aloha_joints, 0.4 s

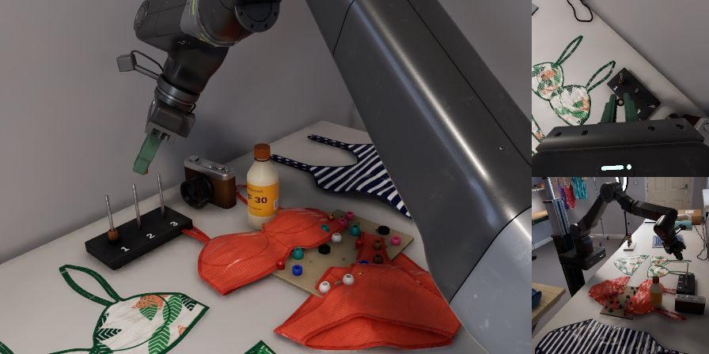R joints 6 62 40 29 68 105, 799 -32 178, 25 43 -87, 87 -50 0, 13. Torso joints 457. Base. Camera 77 274 526, 70 -55 -45, -62 -78 -1
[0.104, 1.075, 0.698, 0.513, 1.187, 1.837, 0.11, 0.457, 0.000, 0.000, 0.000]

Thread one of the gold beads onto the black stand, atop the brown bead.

[0.024, 1.109, 0.702, 0.472, 1.030, 2.064, 0.00, 0.457, 0.000, 0.000, 0.000]
